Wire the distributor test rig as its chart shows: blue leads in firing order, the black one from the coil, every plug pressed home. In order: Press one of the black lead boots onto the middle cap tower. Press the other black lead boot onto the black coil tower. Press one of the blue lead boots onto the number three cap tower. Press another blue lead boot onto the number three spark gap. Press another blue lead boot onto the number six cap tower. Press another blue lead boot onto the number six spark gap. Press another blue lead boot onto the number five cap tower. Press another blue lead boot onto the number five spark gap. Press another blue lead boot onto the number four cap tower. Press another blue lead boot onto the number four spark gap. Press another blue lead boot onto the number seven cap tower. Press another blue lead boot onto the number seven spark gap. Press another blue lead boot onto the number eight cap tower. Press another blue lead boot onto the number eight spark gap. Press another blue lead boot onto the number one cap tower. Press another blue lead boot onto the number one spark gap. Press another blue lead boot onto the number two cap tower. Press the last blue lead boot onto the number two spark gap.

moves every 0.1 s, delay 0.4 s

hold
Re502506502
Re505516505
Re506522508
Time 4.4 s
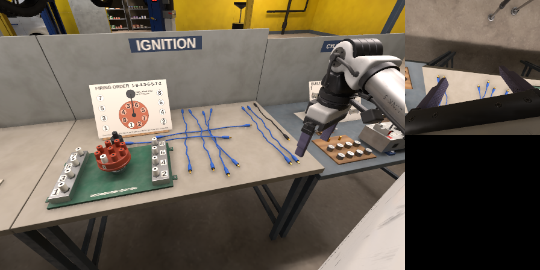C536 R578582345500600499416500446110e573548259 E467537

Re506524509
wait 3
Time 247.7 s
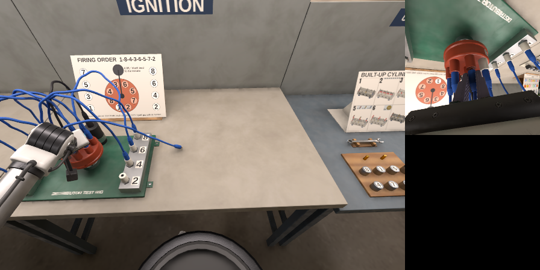C547 R394619346456575550425501434015e412584227 E498547

hold
hold
R499506500
R500501499498500499513
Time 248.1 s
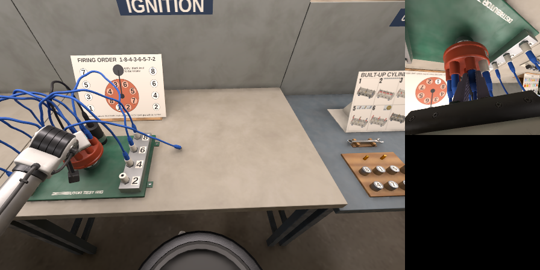C547 R394620346456574551425501434015e412585226 E498547

R500500499
hold
hold
R500499499
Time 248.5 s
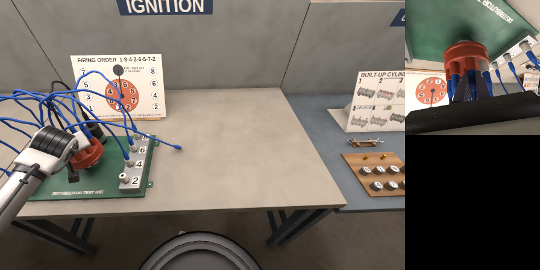C547 R394620346456574551425501434015e412585226 E498547

R505495495
R511489488
R520482480500498499500e504488486
R528479475498496498500e503480486
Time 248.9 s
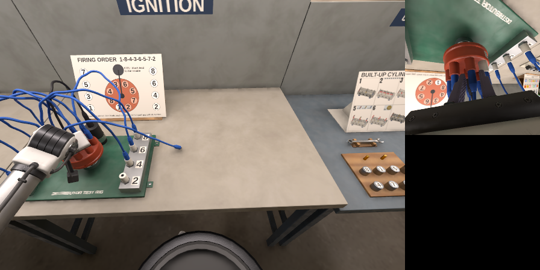C547 R394620345456575550425500434028e412585226 E498547

R539484475493490493500e497476502
R550493477488483487500e494476523
R558498486488480483500e491479539
R563504495490480480500e491490546
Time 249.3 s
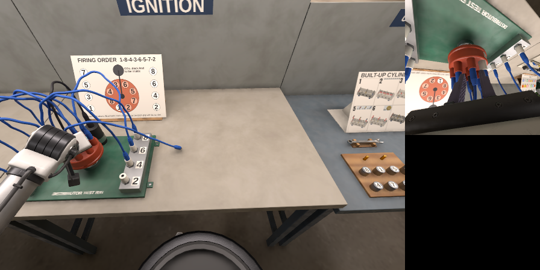C547 R400616339456576549426501432028e413583222 E498547

R565507505494481478500e493501549
R565510513496481477500e495508550
R561513525497480478500e498512557
R554514536496478479500e501514563
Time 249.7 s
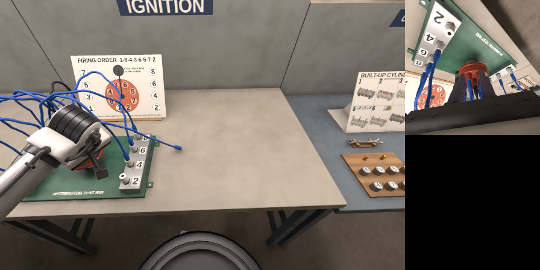C547 R421612331463589528444502417028e412574229 E498547

R546517544495477481500e506516563
R539518549495477482500e510517558
R534519553496476482500e514518554
R530520554497476482500e516521547
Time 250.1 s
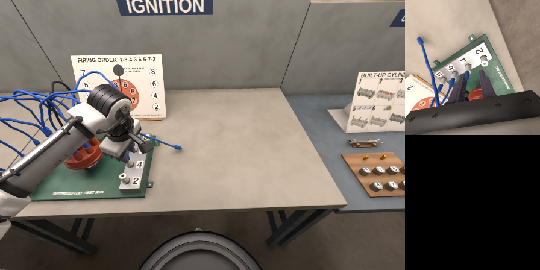C547 R447617338487598515472510405028e410576250 E498547

R526524548498480485500e516523538
R521525540499484488500e514523527
R515525527500488492500e510520516
R509522517501493495500e506517507
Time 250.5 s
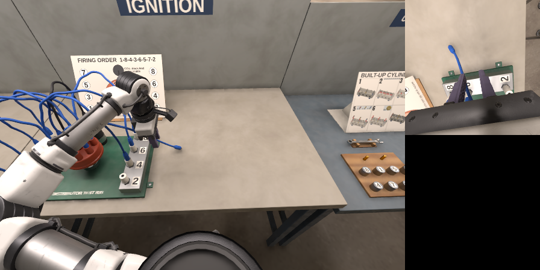C547 R463624359510599506508505400028e414582275 E498547

R504517509502497498500e503511502
R502511504501499499500
R501505501
hold
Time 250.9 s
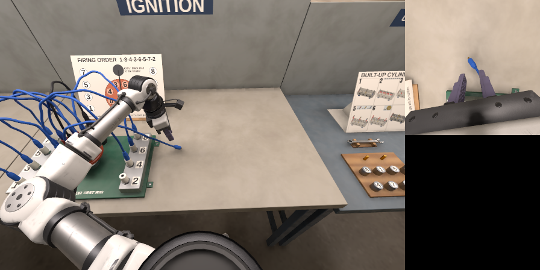C547 R471634373523597507530499405028e420591288 E498547

hold
hold
R502500499502499503500
R504500497504498507500
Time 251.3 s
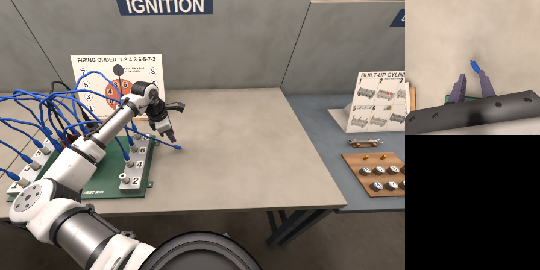C547 R472638375525597508531500405028e421594288 E498547

R506500496505498510500
R507500495505498512500
R508499495505497514500
R508499495505496514500e501484507
R508499495505496513500
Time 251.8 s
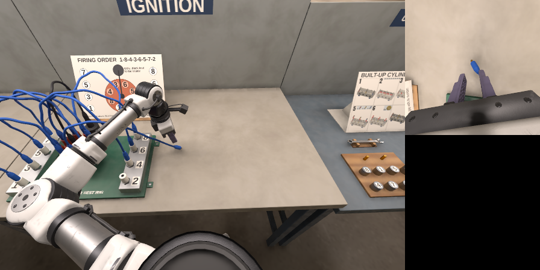C547 R473638374518598512533505406028e421593288 E498547

R508498495505496513500
R507499496505496511500
R505499497504497509500
R503499498502498506500
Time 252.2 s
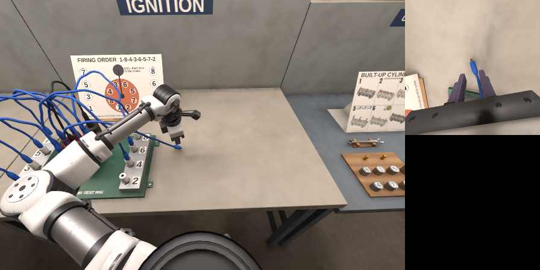C547 R477637372499598520535519408028e421588290 E498547

R502499499501499504500
R501500499
hold
hold
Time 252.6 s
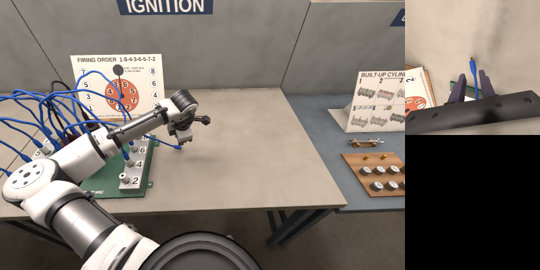C547 R479637370482595526536530412028e423583294 E498547

hold
R500508503
R500516506e502504503
R500523508
R499526509
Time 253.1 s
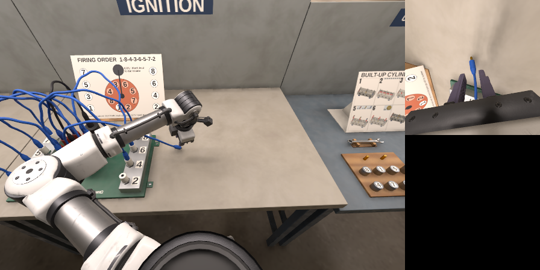C547 R480637370481595526536531412028e423583295 E498547

R498526508
R496522507
R494516504
R493510501e497502495
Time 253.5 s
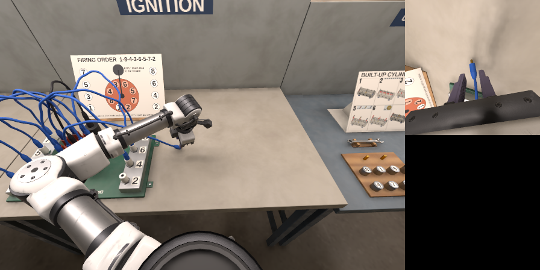C547 R479642372481595526536531412028e424585296 E498547

R494506499
R496503499
hold
R499500500
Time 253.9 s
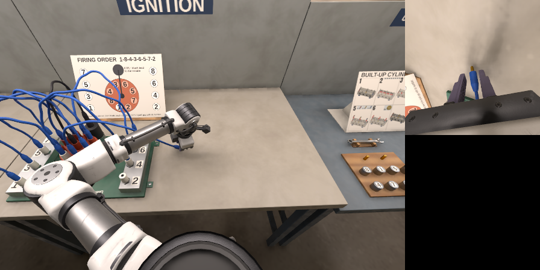C547 R478652375481595526536531412028e425590296 E498547

R499500500500500500472
hold
R500500500
hold
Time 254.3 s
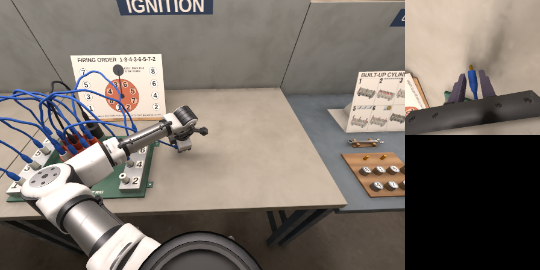C547 R476654375481595526536531412028e424591295 E498547

hold
hold
hold
hold
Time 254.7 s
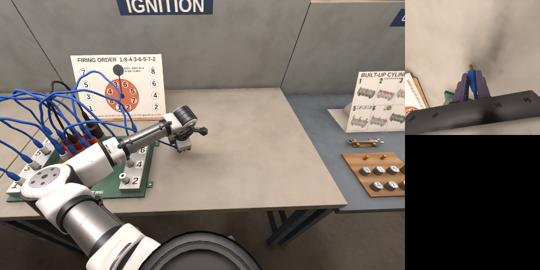C547 R476654375481595526536531412016e424591295 E498547

R500491500
R500481500
R499470499e497483499
R496463495498501501500e496477498
R487459482494504505500e493471492
R478461468490506509500
R470467457487506514500
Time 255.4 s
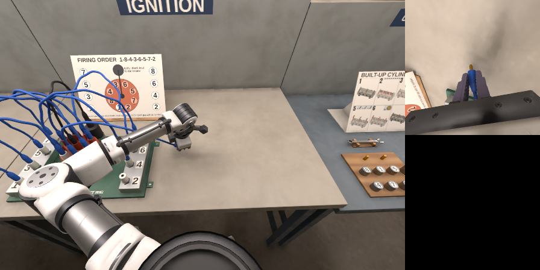C547 R476650375481595526536531412016e424589295 E498547

R465474451485506517500e493460481
R462479449484506518500e497447479
R461483449484506519500e499450478
R459485449485507520500e498460474
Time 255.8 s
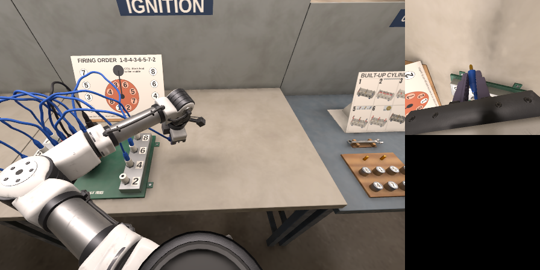C547 R471635368476595520529527408016e421579292 E498547

R459490453486508519500e497471472
R459499466490507514500e496482472
R462508479494505509500
R470515490
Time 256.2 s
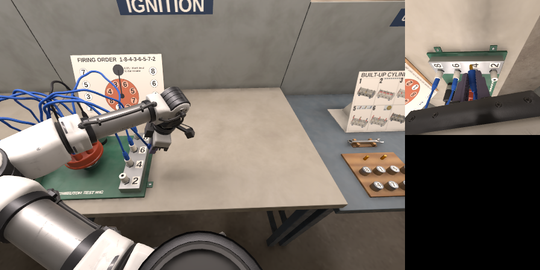C547 R456625347453588505515513402016e419559282 E498547

R480516497
R489514500
R495509500
R498504499
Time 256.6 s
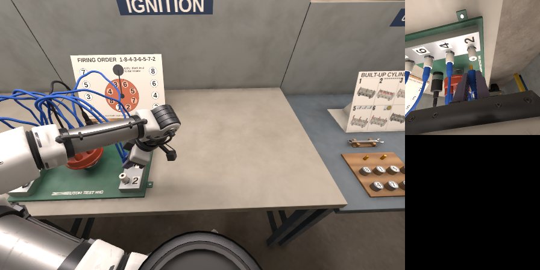C547 R439623333436577498504501400016e417551271 E498547

R499501500
hold
hold
hold
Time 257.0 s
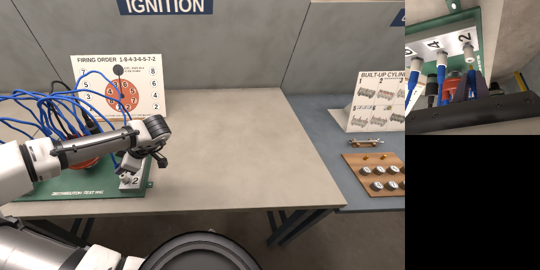C547 R433629332435576498503500400016e415554268 E498547

R501502500
R501503500
R500505500
R500505500
R500506500
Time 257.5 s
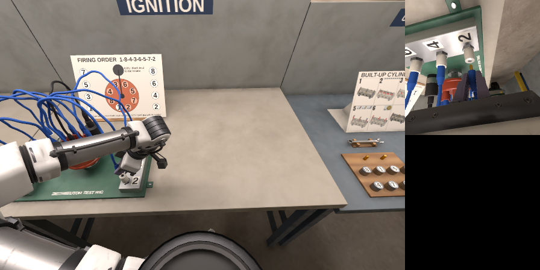C547 R433629332435576498503501400016e415554268 E498547

R500506501
R500506501
R500505500
R500506500e500500501
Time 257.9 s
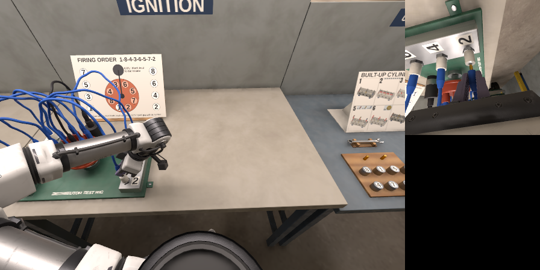C547 R433631332435576498503500400016e415555269 E498547

R500508500
R500508500499500499500
R500508500
R500509500
